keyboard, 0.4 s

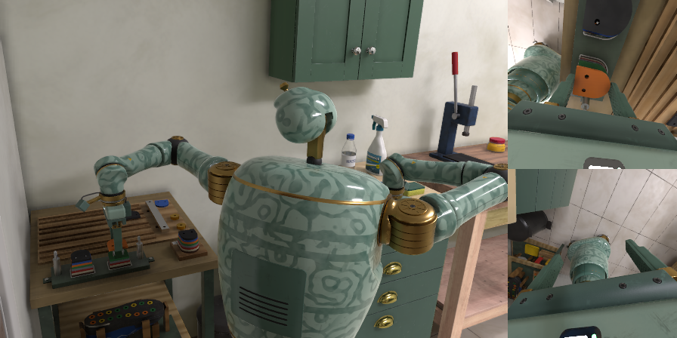R 428 628 1242, 0 100 0, 87 0 -49, 110. L -378 621 1130, 0 100 -1, -42 1 91, 59. Base. Camera 1564, 1 33 94, 100 -2 0

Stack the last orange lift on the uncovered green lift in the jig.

L> d1 f4 x4
